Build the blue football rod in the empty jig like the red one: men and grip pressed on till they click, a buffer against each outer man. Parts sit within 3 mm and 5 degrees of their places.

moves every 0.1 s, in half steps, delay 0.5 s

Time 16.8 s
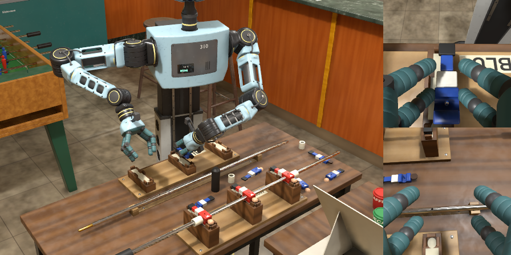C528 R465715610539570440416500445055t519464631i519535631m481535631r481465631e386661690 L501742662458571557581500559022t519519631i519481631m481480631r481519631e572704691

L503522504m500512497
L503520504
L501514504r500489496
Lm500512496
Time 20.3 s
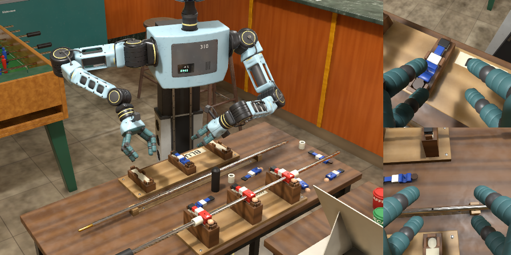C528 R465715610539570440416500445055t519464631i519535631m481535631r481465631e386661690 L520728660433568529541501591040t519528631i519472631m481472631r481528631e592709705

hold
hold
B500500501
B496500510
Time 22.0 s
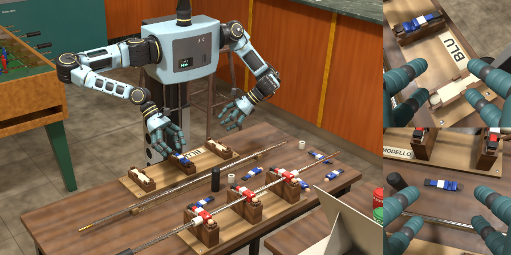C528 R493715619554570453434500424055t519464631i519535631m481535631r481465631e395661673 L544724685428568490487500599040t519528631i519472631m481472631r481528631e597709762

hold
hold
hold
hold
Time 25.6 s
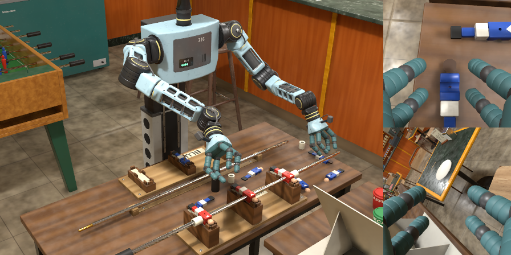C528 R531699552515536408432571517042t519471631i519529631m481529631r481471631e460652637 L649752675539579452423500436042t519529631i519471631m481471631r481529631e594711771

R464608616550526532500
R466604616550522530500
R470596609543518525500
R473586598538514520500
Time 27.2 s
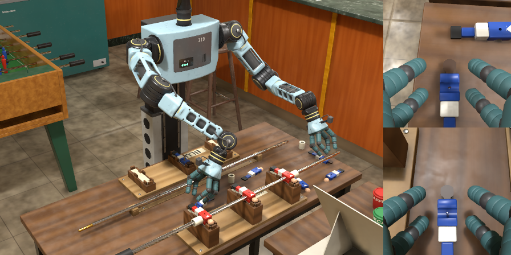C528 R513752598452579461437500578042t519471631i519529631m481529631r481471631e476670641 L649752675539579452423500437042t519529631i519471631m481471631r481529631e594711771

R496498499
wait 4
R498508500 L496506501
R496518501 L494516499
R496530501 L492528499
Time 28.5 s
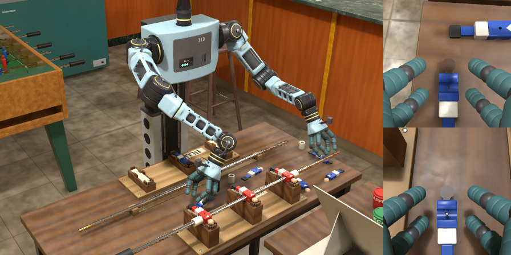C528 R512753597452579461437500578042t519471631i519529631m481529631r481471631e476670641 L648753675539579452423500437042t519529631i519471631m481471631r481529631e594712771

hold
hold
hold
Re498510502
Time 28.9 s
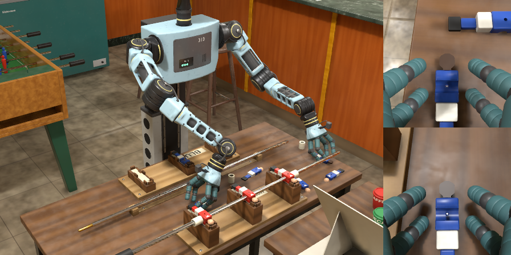C528 R512759597452579461437500578042t519471631i519529631m481529631r481471631e478674643 L648758675539579452423500437042t519529631i519471631m481471631r481529631e592713770

R498498502e487528504
Re477548508
R498498502500498500500e474560513
Re476562516
Re481564522
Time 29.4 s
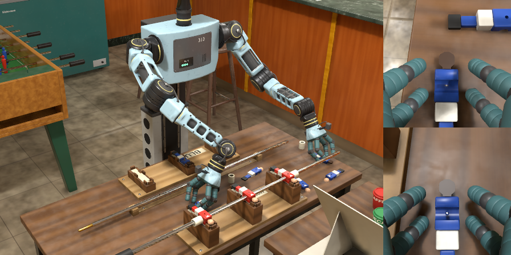C528 R512759597452579461437500578042t519471631i519529631m481529631r481471631e478675643 L648759675539579452423500437042t519529631i519471631m481471631r481529631e592713770

Re486566527
Re491566532
R496500501e496564537
Re503560540
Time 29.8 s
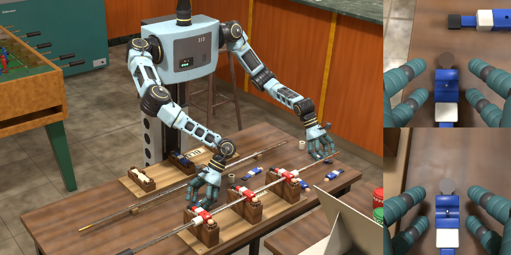C528 R513759597452579461437500577042t519471631i519529631m481529631r481471631e475680644 L648759675539579452423500437042t519529631i519471631m481471631r481529631e592713770

Re510558543
Re514552544
hold
Re510522523
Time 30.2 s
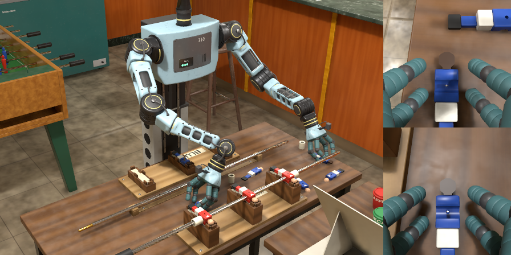C528 R513759597452579461436499577042t519471631i519529631m481529631r481471631e472690647 L648759675539579452423500437042t519529631i519471631m481471631r481529631e592713770

R496498501
hold
hold
hold
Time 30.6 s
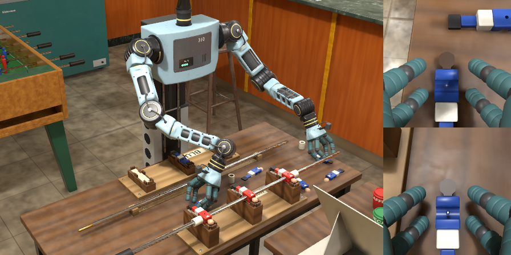C528 R513759597452579462436499577042t519471631i519529631m481529631r481471631e472700654 L648759675539579452423500437042t519529631i519471631m481471631r481529631e592713770

Rt500503500i500496500m500496500r500504500 Lt500496500i500504500m500504500r500496500
Rt500510500i500495500m500495500r500505500 Lt500495500i500505500m500505500r500495500
Rt500507500i500495500m500495500r500505500 Lt500495500i500505500m500505500r500495500
Rt500505500i500495500m500495500r500505500 Lt500495500i500505500m500505500r500495500
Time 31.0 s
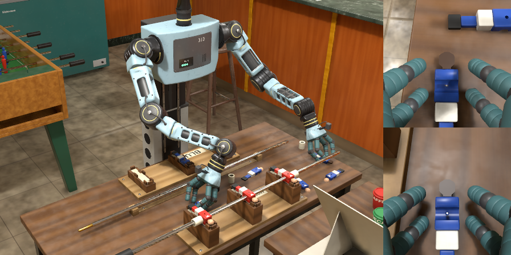C528 R512759597452579461436500577042t519471631i519529631m481529631r481471631e473703656 L648759675539579452423500437042t519529631i519471631m481471631r481529631e592713770

Rt500503500i500495500m500495500r500505500 Lt500495500i500505500m500505500r500495500
Ri500496499m500496499r500504499 Lt500498500i500503500m500503500r500498500
Rt500511496i500483494m500483494r500517494 Lt500489496i500518494m500518494r500482494
Rt500518492i500473487m500472487r500528487 Lt500480491i500530485m500531485r500469485
Rt500516493i500476489 Lt500480491i500530484m500532483r500468483
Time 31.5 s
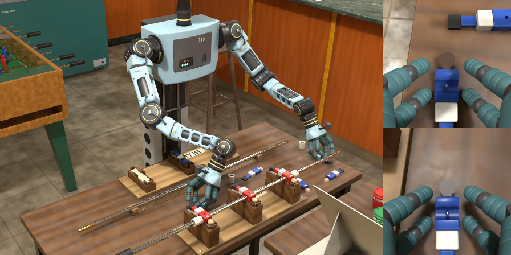C528 R512759597452579461436500577030t519478631i519524631m481524631r481476631e473703656 L648759675539579452423500437032t519524631i519476631m481476631r481524631e592713770

Rt500491504i500511505m500500501r500500501e502488489 Lt500508504i500489505m500500501r500500501
Re498474478 Li500484507
Re496460466
Ri500507502m500498500e498454464 Lm500502500r500498500
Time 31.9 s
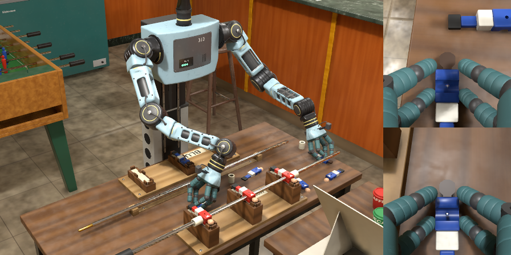C528 R512759597452579461436500577011t519486629i519513628m481520630r481480630e473703656 L648759675539579452423500437013t519515629i519487629m481481631r481520631e592713770

Rm500497500r500503500e502450463
Re504448465 Lr500497500
Rm500497500e507450470 Lm500503499
R496490501502502498500r500504499 L498492502r500497499
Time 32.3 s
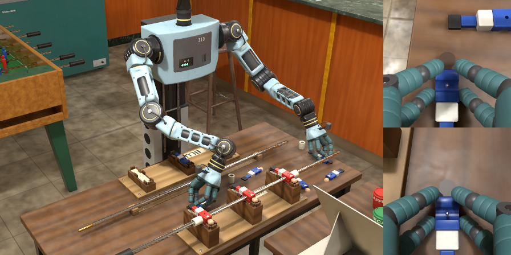C528 R512759597452579461436500577011t519485630i519512629m481521631r481479631e472701655 L648759675539579452423500437010t519515630i519489629m481479631r481521631e592713770

R498478500502504498500m500496499 L496480503m500504499r500496499
R502458500499510492500 L488462502
R506440499498518486500r500504499 L472444505m500504499
R513424502495532470500r500505499 L443430508r500496498
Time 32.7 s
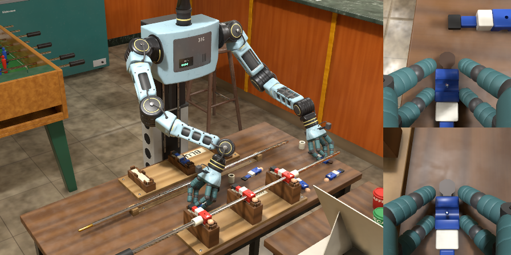C528 R512759597452578460436500577022t519481631i519519631m481521632r481479632e472694649 L648759675539579452423500437021t519519631i519481631m481479632r481521632e592713770

R515418505494550456500m500495498 L413426513m500505498r500495498
R515428514492568445500r500505498 L383430517500502500500
R510442523493580438500r500505498 L363438518e475518531
R505460530495592438500m500495498r500506498e446502495 L351448520m500506498
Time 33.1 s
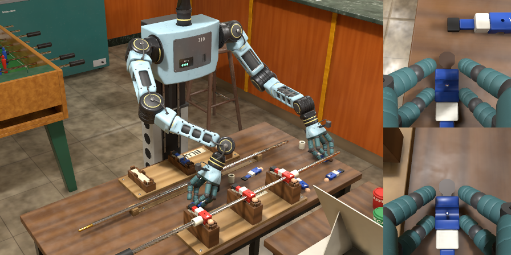C528 R513756597453579462439501579022t519481631i519519631m481520632r481479632e471689646 L647756675539579452423500436021t519519631i519481631m481479632r481521632e592713770

R500472535497598440500 L345456521500504500500
R494480536500604443500m500494498 L341464522r500494499
R488484535500608445500 L341470520
R479486532503612449500r500506498 L339476520500502502500m500506499r500494498e451524497
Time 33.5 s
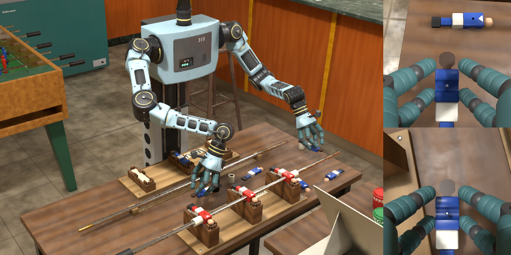C528 R516744598464588470464516592022t519481631i519519631m481520631r481480632e466685644 L633745677539579452423500437021t519519631i519481631m481480631r481520631e590714775

R473488529505616450500 L339480520e450524491
R466488526508620454500m500493498r500507498 L337484521500504502500m500507499r500493498e447522487
R461488523510622456500 L337488521e440524482
R452486519511624459500 L337494519e435522479
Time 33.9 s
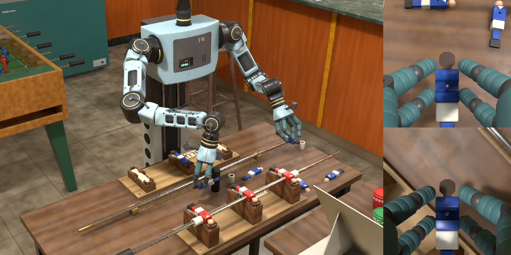C528 R516740604483597483523521595022t519481631i519519631m481520631r481480631e456687643 L609738680539578451421500438021t519519631i519481631m481480631r481520631e585718779

R448484515513624461500 L339502518e431520478
R439482513515626461500m500492498r500507498e410506544 L344512515500502502500m500508498r500493498e431516480
R435482509516626463500 L356520513500504500500e434514483
R428482509518628462500r500508498 L380530511m500508497r500492498e445510489
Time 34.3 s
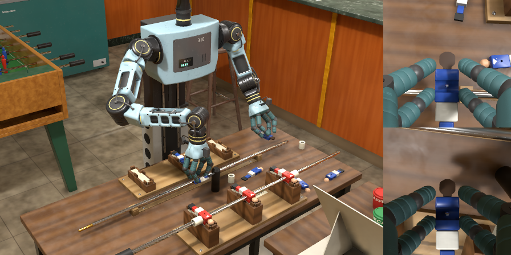C528 R513738608500599490573507568022t519481631i519519631m481520631r481480631e444690646 L587735682538578451421500439021t519519631i519481631m481480631r481520631e577721779

R422480508518628462500 L406534508e457506495
R418478508520628462500m500492498e399458560 L440532504500502502500
R416476509520626462500e407464569 L466524502
R414476509519624460500m500491498e424498588 L484514503
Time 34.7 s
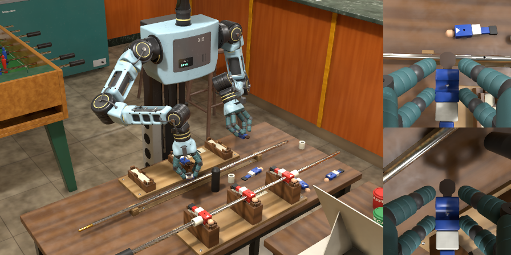C528 R505735611518598490598481497022t519481631i519519631m481520631r481480631e430692652 L559735685537579451420500440021t519519631i519481631m481480632r481520631e566725776

R411478512519624458500 Lr500491497
R405482515519624456500r500509497 Lm500508497
R402486521520624454500
R404500529520622452500 L500500502r500491497
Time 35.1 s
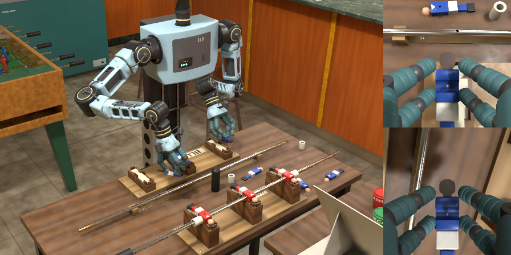C528 R492732611530594482566467433022t519481631i519519631m481520631r481480631e414688661 L544741686537578450420500441021t519519631i519481631m481480631r481520631e559726775

R412516540520618450500
R425538550518606450500r500509497 Lr500490497
R441556559516590454500 Lm500509498
R461566558512568465500m500490497r500510497
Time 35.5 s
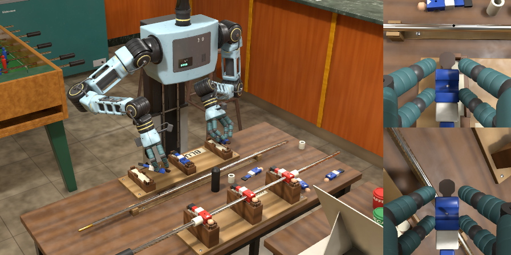C528 R481729612536589472510466406022t519481631i519519631m481520631r481480631e403692676 L543742686536579450419500441021t519519631i519481631m481480631r481520631e558726775

R477566553508546476500 Lm500510498
R490552538506526487500
R497536527503512491500 Lm500510497
Rm500490496
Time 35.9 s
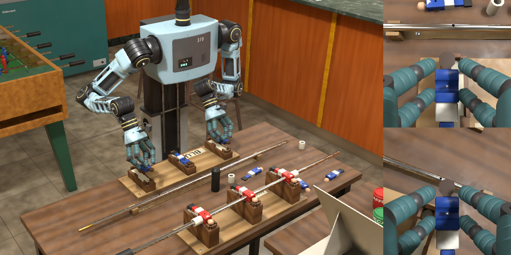C528 R465731618537582456438486422022t519481631i519519631m481520632r481480631e405704702 L543742686536579450419500441021t519519631i519481631m481480631r481520631e558726775

Lm500511497
Rm500489496
Lm500511496
Rr500511497 Lr500490497
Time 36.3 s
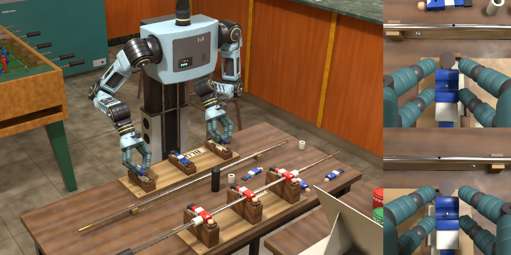C528 R461741625536579450420499441022t519481631i519519631m481520632r481480631e413709722 L543742686536579450419500441021t519519631i519481631m481480632r481520631e558726775

hold
Lr500489497
hold
R504500501 L503500504m500511496
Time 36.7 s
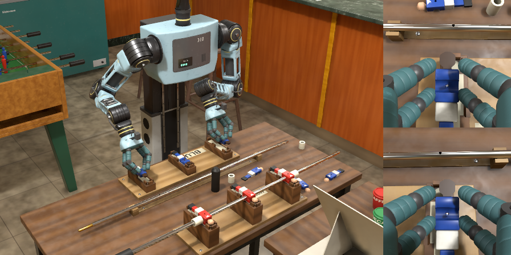C528 R461742626537578450419500441022t519481631i519519631m481520631r481480631e414709725 L542742686536579450419500441021t519519631i519481631m481480632r481520631e558726775

hold
hold
R503498504m500488497 L502500502r500488497
Rr500512497
hold
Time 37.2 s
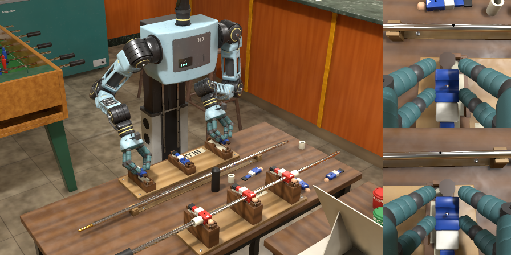C528 R461743626537579450419500441022t519481631i519519631m481520631r481480631e414709725 L543742686536579450419500441021t519519631i519481631m481480631r481520631e558726775

R500498502m500488496r500512496
R505502505503500504500 L496502499502500502500m500511497
R512506510505500505500 L486508492505502503500r500487496
R514508512507498507500r500512496 L484510489m500512497
R512508508 L488512492
R507512505e495498495 L495514497
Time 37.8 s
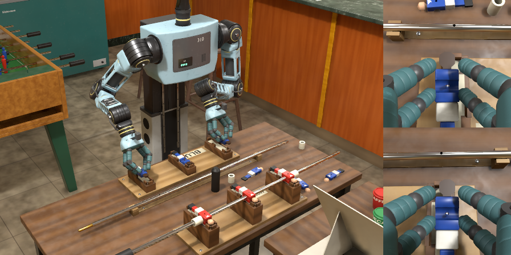C528 R462743627537579450419500441022t519481631i519519631m481520631r481480632e414709725 L543742686536579450419500441021t519519631i519481631m481481631r481520632e558726775

R503516504 L498518500
R501520504 L500522502m500513496r500487495
R500522502r500513495 L501522504
R500518502m500487495 L501518504m500513495
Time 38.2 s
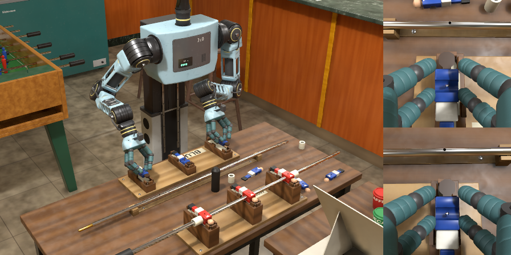C528 R463744628535581452419500441022t519481631i519519631m481520631r481480631e414709724 L541743685535580452419500441021t519519631i519481631m481480631r481519632e557726774

hold
L502504502
hold
Lr500487495
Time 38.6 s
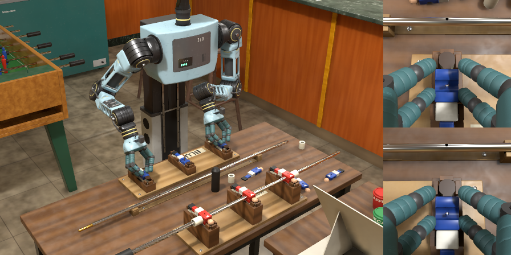C528 R463746628534581453420500441022t519481631i519519631m481520631r481480631e414709723 L540746684535580452419500442021t519519631i519481631m481480632r481519632e556726774

hold
Rt500493500i500507500m500494496r500506496 Lt500507500i500493500m500506496r500493496
Rt500491500i500509500m500498497r500503497 Lt500509500i500491500m500502497r500497497
Rm500499497r500501497 Li500492500m500501497r500498497
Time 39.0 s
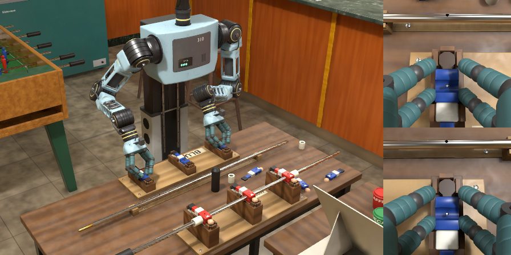C528 R463748628535581453420500441022t519481631i519519631m481519631r481480631e414709724 L540748684535580452419500442021t519519631i519481631m481481631r481520631e556726775

Rm500501498r500500498 Lm500500499r500500498
Rm500502499r500499499 Lm500498499r500501499
Rm500503500r500498500 Lm500497500r500502500
Rm500504502r500498501 Lm500496501r500503500
Rm500505502r500496501 Lm500495502r500504501
Rm500505502r500495502 L500500502m500495502r500505502
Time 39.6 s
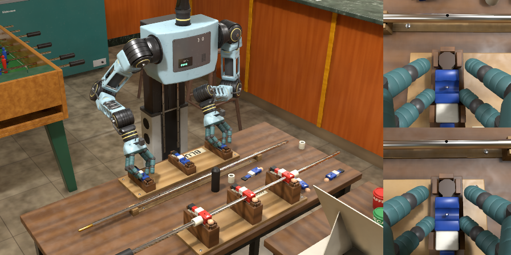C528 R463749628535581453420500441037t519473631i519526631m481521629r481479630e414709724 L541748684535580452419500442036t519527631i519474631m481480629r481521630e556726775

hold
Rr500497501
hold
Rt500502500i500499500m500499500r500501500 Lt500498500i500501500m500501500r500499500
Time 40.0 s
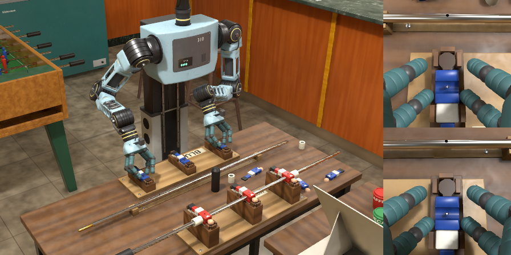C528 R463748628534581453420500441040t519472631i519528631m481523629r481478629e414709724 L541748684535580452419500442039t519528631i519472631m481477629r481522629e556726775

R502492502t500506500i500495500m500495500r500504500 L500494502t500494500i500505500m500505500r500496500
R502484502 L500484502
R502466498500498500500t500505500i500495500m500495500r500504500 L502466502500504500500t500496500i500505500m500505500r500495500
R501448492500492500500t500504499i500494499m500495499r500505499 L506446499500512500500t500496499i500505499m500505499r500495499e511500484
R501438484500476500500t500512496i500482494m500483494r500518494 L515436495500528500500t500488496i500516495m500516495r500484495e534496484
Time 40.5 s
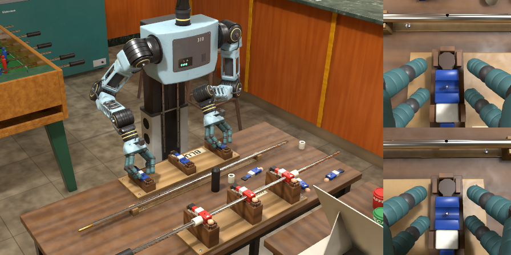C528 R463748628534581453420500441040t519472631i519528631m481528631r481473631e414709724 L541748684535580452419500442039t519528631i519472631m481472631r481527631e556726775

R503438473500458500500t500505499i500494499m500494499r500506499 L529436489500548500500t500496499i500506499m500506499r500495499
R508450462500436500500t500497501i500503501m500503501r500498501 L542450483502568502500t500503501i500498501m500497501r500502501
R510464454500420500500m500508503r500492503 L553468477502582502500
R513478445500408500500 L558484472502590500500r500505502e614468514
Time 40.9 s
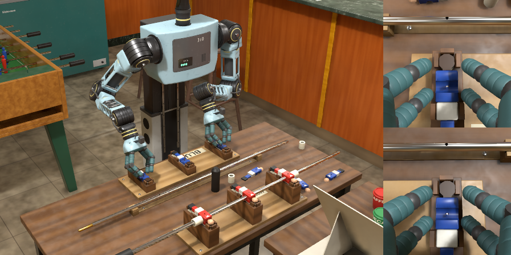C528 R463747628534581453420500441030t519478631i519523631m481523631r481476631e414709723 L540746684535580452419500442029t519522631i519477631m481477631r481524631e556726774

R513490437500404500500 L564496469500594500500i500497501
R515502432498402500500 L565508468500596500500
R516512430498402500500 L565516468500596502500
R514524430498402500500 L565526468500596502500
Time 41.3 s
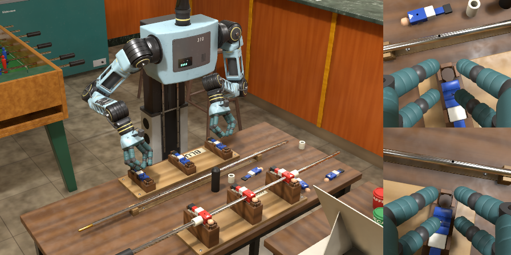C528 R464737624543582461432500427015t519484630i519515629m481515629r481485629e409707714 L543737683523581446408500461016t519517630i519485629m481485629r481516629e563725773

R512536431498402500500 L565536468498594502500
R507546436498410500500 L560546471498588502500
R504552444498420500500 L552554475498580502500
R505548460496436501500 L537552481498562502500
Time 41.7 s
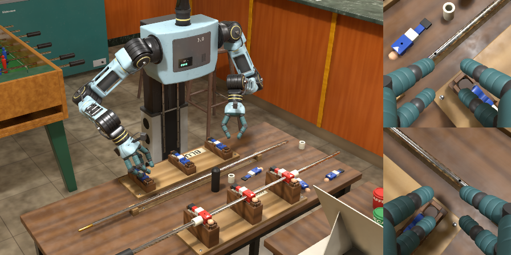C528 R467736614557582491484501401025t519479631i519520631m481521631r481479631e404701691 L553736677491582444402501517025t519521631i519479631m481479631r481521631e581720775

R506538477496456501500 L523542490498542502500
R505524491498474500500 L510528498500524500500
R502512500
L501506504
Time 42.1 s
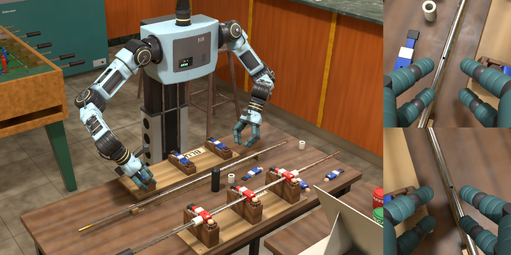C528 R469741605554582519531501405025t519479631i519520631m481521631r481479631e412694667 L561741672467582454419501559026t519521631i519479631m481479631r481521631e593712771

hold
hold
R502500502
R500504502 L500508502
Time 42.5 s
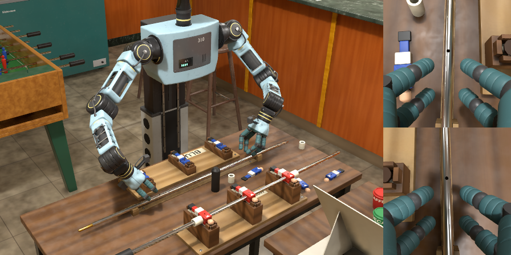C528 R469749599547582534558500419025t519479631i519520631m481521631r481479631e425694656 L566749670454582466440500580026t519521631i519479631m481479631r481521631e595710766

R501512504498500500500 L500518502
R501522504 L498534502
R503530504 L498542502
R502532502 L500540502
R500532502 L501532504
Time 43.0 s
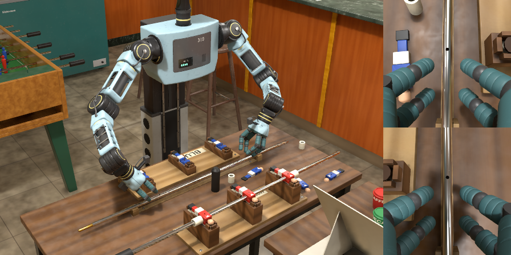C528 R469749599546582534559500419025t519479631i519520631m481521631r481479631e426694655 L566749670454582466441500581026t519521631i519479631m481479631r481521631e595710765

R500526502 L501520504
R501520504
R501512504
L500500502
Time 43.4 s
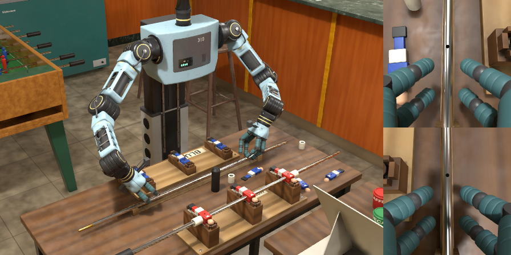C528 R470752600546582534559500419025t519479631i519520631m481521631r481479631e427695655 L566754670454582466441500581026t519521631i519479631m481479631r481521631e594711765

hold
hold
hold
hold
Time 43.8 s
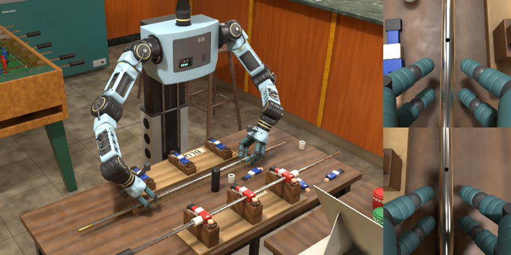C528 R470757599546582534559500419025t519479631i519520631m481521631r481479631e430696655 L566758670454582466441500581026t519521631i519479631m481479631r481521631e593712765

hold
hold
R499498504
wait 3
Rt500505500i500496500m500495500r500505500 Lt500495500i500505500m500504500r500495500
hold
Rt500505500i500496500 Lt500495500i500505500m500504500r500495500
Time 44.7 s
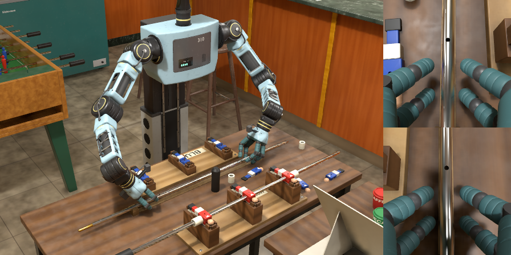C528 R470758599546582533559500419025t519479631i519520631m481521631r481479631e430696655 L566758670454582466441500581026t519521631i519479631m481479631r481521631e593712765

Rt500505500i500496500m500495500r500505500 Lt500495500i500505500m500504500r500495500
Rt500505500i500496500m500495500r500505500 Lt500495500i500505500m500504500r500495500
Rt500505500i500496500m500495500 Lt500495500i500505500m500504500r500495500
Rt500505500i500496500m500495500r500505500 Lt500495500i500505500m500504500r500495500
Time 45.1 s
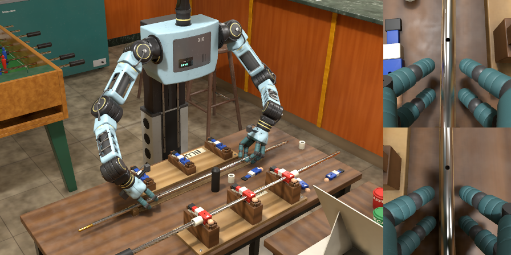C528 R469758600546582533559500419024t519480631i519520631m481520631r481480631e430696655 L566758670454582466441500581024t519520631i519480631m481479631r481520631e593712765

Rt500505500i500496500m500495500r500505500 Lt500495500i500505500m500504500r500495500
Rt500505500i500496500m500495500r500505500 Lt500500499i500505500m500504500r500495500
Rt500499500i500496500m500495500r500505500 Lt500501500i500505500m500504501r500495500
Rt500499499i500496500m500500499r500505500 Li500500499m500504501r500500499
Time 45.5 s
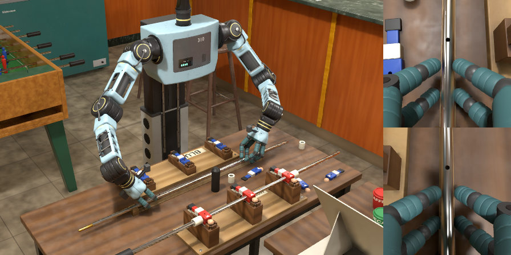C528 R469758600546582533559500419011t519488631i519514631m481513631r481487631e430696655 L566758670454582466441500581009t519512631i519487631m481485631r481513631e593712765

Rt500505498i500496498m500494497r500505498 Li500500499m500505500r500500499
Rt500513494i500487493m500484492r500515492 Lt500497499i500506498m500505498r500493497
Rt500519491i500477487m500475486r500524485 Lt500489495i500517492m500514492r500481491
Rt500519490i500475485m500473484r500526483 Lt500483492i500526486m500523486r500472485
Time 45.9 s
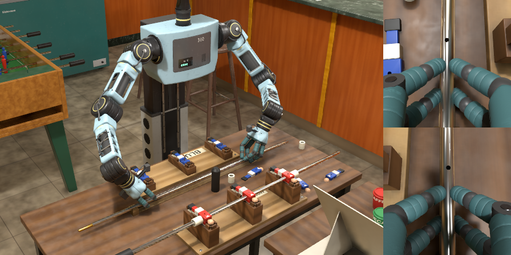C528 R469758600546582533559500419002t519492632i519510631m481509632r481491631e430696655 L566758670454582466441500581002t519510631i519491632m481489631r481509632e593712765

R500496502t500518491i500476486 Lt500483490i500527483m500526483r500471482
Lt500484491
R500490502 L501492504i500527483
R500484502 L501486504m500524484
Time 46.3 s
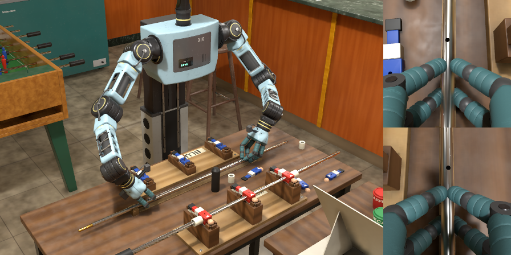C528 R469758600546582534559500419000t519494630i519507630m481507631r481494631e430696655 L566758670454582466441500581001t519510631i519493631m481493631r481509631e593712765

R499470504496502503500 L499472504500502498500
R495458509496502501500 L497458509497502496500
R489444516491502497500 L491444516493502493500
R482434525489502494500 L484434527490500492500
